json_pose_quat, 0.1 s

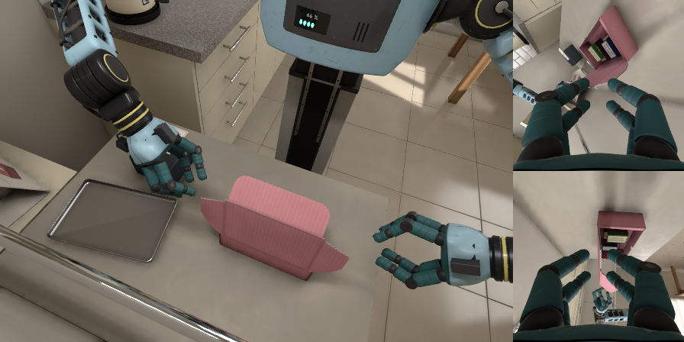R 449 -153 210, 8 60 -80, -100 0 -9, 23, tips 19 -20 131, 19 20 131, -19 20 131, -19 -20 131. L 434 211 219, -2 -82 -57, 63 43 -64, 24, tips 18 20 131, 19 -20 131, -19 -20 131, -19 20 131. Base. Camera 684 50 666, -56 -17 -81, -37 93 5
{"right": {"position": [0.449, -0.153, 0.210], "rotation": [0.255, -0.679, 0.661, 0.192], "gripper": 0.023, "thumb": [0.019, -0.020, 0.131], "index": [0.019, 0.020, 0.131], "middle": [-0.019, 0.020, 0.131], "ring": [-0.019, -0.020, 0.131]}, "left": {"position": [0.434, 0.211, 0.219], "rotation": [0.146, 0.303, 0.834, -0.438], "gripper": 0.024, "thumb": [0.018, 0.020, 0.131], "index": [0.019, -0.020, 0.131], "middle": [-0.019, -0.020, 0.131], "ring": [-0.019, 0.020, 0.131]}, "base": [0.000, 0.000, 0.000]}

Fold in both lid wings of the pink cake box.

{"right": {"position": [0.450, -0.153, 0.210], "rotation": [0.256, -0.679, 0.661, 0.193]}, "left": {"position": [0.443, 0.203, 0.216], "rotation": [0.189, 0.453, 0.791, -0.364], "index": [0.019, -0.021, 0.131]}}
